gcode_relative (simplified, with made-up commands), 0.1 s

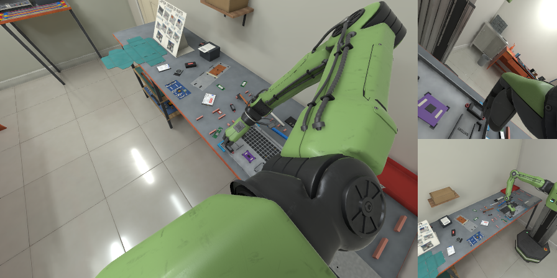R 332 -297 55, 13 9 -99, -11 99 7, 0, tips 21 44 88, 17 53 126, 6 44 75, -10 40 66. Base. Camera 108 -37 643, 44 -27 -86, -53 -85 0

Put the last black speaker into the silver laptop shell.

G91 G1 X0.0 Y0.0 Z0.0 A0.0 B0.0 C0.0 S48.9
M100 (thumb) -1.7 -19.9 3.8
M100 (index) 0.1 9.5 -1.7
